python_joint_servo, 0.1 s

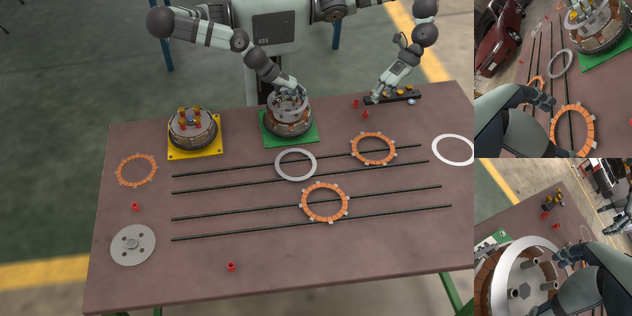R joints 127 31 66 129 32 -8 -74, 359 9 123, 10 0 -99, 6 100 0, 81, tips 11 -6 105, 19 88 104, 3 88 105, -8 33 55. L joints 154 71 38 110 56 -34 -103, 430 303 159, 0 -1 -100, -50 87 0, 74, tips 13 4 105, 20 -83 105, 5 -82 105, -8 -34 55. Torso joints 660. Base. Camera 1333 -166 1052, -63 -1 -78, 9 99 -9
right.servo_j([2.209, 0.545, 1.156, 2.252, 0.550, -0.133, -1.287])
right.gripper.move(0.081)
right.move_thumb(0.011, -0.006, 0.105)
right.move_index(0.019, 0.088, 0.104)
right.move_middle(0.003, 0.088, 0.105)
right.move_ring(-0.008, 0.033, 0.055)
left.servo_j([2.687, 1.244, 0.672, 1.916, 0.980, -0.601, -1.797])
left.gripper.move(0.074)
left.move_thumb(0.013, 0.004, 0.105)
left.move_index(0.020, -0.083, 0.105)
left.move_middle(0.005, -0.082, 0.105)
left.move_ring(-0.008, -0.034, 0.055)
torso.move(0.660)
base.move(0.000, 0.000, 0.000)

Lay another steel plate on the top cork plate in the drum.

right.servo_j([2.160, 0.548, 1.129, 2.246, 0.520, -0.101, -1.323])
right.move_thumb(0.012, -0.025, 0.096)
right.move_index(0.020, 0.096, 0.101)
right.move_middle(0.002, 0.099, 0.102)
right.move_ring(-0.008, 0.034, 0.056)
